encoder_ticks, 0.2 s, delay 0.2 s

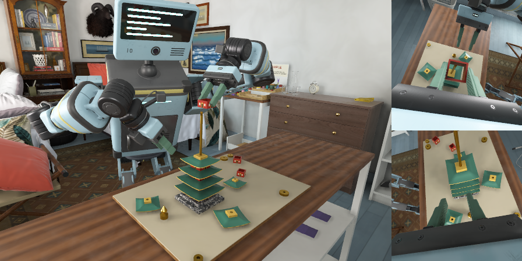R joints 116 23 -66 70 -65 90 -60, 569 -46 222, -24 61 -75, 93 36 0, 42. L joints 146 43 -89 98 -61 64 -9, 540 96 346, 26 -61 -75, -92 -39 0, 39. Torso joints 362. Base. Camera 1223 -213 477, -89 35 -29, 37 93 2
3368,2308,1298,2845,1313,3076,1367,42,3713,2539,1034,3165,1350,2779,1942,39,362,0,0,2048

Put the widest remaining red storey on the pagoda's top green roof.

3368,2309,1298,2845,1313,3076,1367,42,3694,2498,1037,3131,1348,2773,1922,32,362,0,0,2048
